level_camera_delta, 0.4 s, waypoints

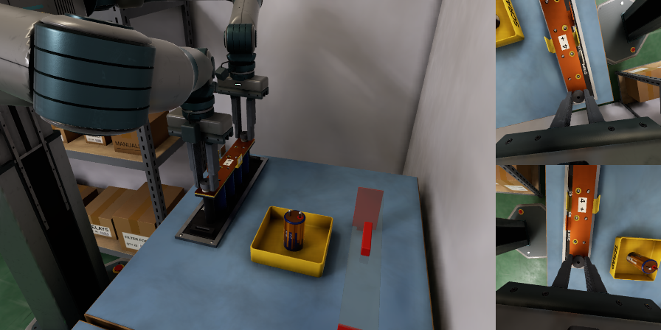R -108 438 657, 0 100 0, 92 0 -40, 28. L -24 436 897, 0 100 -1, -90 0 44, 27. Base. Camera 557, -2 52 86, 100 3 0

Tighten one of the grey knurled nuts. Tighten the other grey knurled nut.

R499501499500620500472 L501500502501621499473 B500500500
